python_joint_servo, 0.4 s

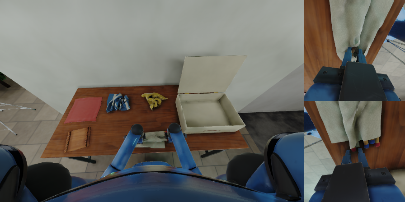R joints -14 -15 111 0 -97 -77, 335 -154 21, 0 0 -100, 100 0 0, 24. L joints -28 -10 109 0 -99 -61, 336 79 27, 0 0 -100, -100 -1 0, 20. Torso joints 740. Base. Camera 104 -3 858, 60 -2 -80, -4 -100 0
right.servo_j([-0.237, -0.258, 1.943, 0.003, -1.689, -1.337])
right.gripper.move(0.024)
left.servo_j([-0.493, -0.182, 1.899, -0.002, -1.720, -1.071])
left.gripper.move(0.020)
torso.move(0.740)
base.move(0.000, 0.000, 0.000)

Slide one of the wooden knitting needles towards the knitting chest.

right.servo_j([-0.234, -0.254, 1.930, 0.003, -1.682, -1.339])
right.gripper.move(0.018)
left.servo_j([-0.494, -0.179, 1.865, -0.001, -1.687, -1.070])
left.gripper.move(0.017)
